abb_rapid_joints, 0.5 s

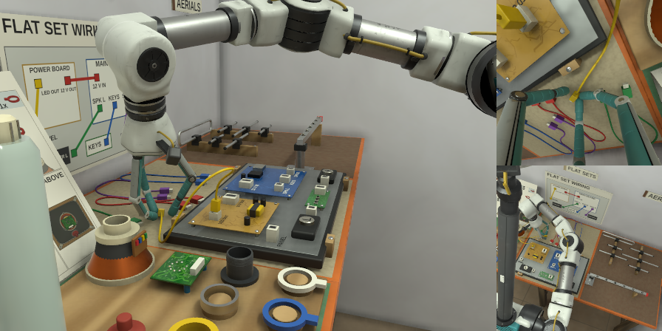R joints 127 -6 -111 58 -81 91 -148, 696 100 755, 16 -29 -94, 88 47 1, 14, tips 0 -27 199, 6 4 200, -6 3 199. Torso joints 115. Base. Camera 321 669 1042, 32 -90 -29, -94 -33 1
MoveAbsJ [126.6,-6.1,-110.6,57.6,-81.3,90.7,-148.1], vmax, fine, tool0;
g_MoveTo 14.3;
Set_thumb [0.0,-26.9,199.4];
Set_index [6.0,3.5,199.8];
Set_middle [-5.9,3.4,199.3];
Set_torso [115.0];
Set_base [0.0,0.0,0.0];

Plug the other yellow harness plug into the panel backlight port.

MoveAbsJ [126.7,-6.0,-110.5,57.7,-81.3,90.7,-148.1], vmax, fine, tool0;
g_MoveTo 0.0;
Set_thumb [0.0,-9.7,199.0];
Set_index [6.1,2.7,199.3];
Set_middle [-6.0,3.7,199.1];
Set_base [0.0,0.1,0.0];
